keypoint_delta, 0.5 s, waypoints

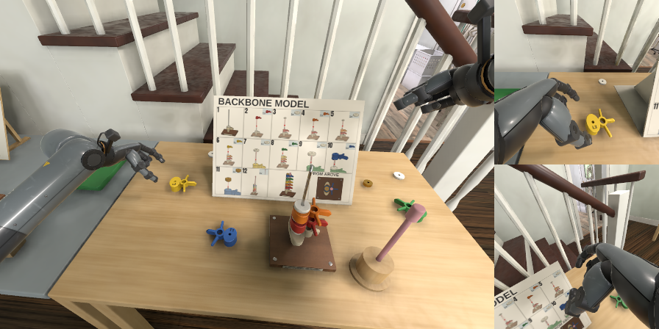R 326 184 433, -51 68 53, 78 11 62, 26, tips 17 17 107, 27 75 109, 6 44 75, -13 40 66. L -275 417 490, 59 80 3, 17 -9 -98, 47, tips 17 -4 124, 27 -89 125, 6 -44 75, -13 -40 67. Base. Head 3 39. Camera 1259, 0 63 77, 100 0 0

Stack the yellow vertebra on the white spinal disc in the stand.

R527487505518491535528492520t500500500i500500500m500500500r500500500 L497519501500500498498500507t500500500i500500500r500500500 B500500500
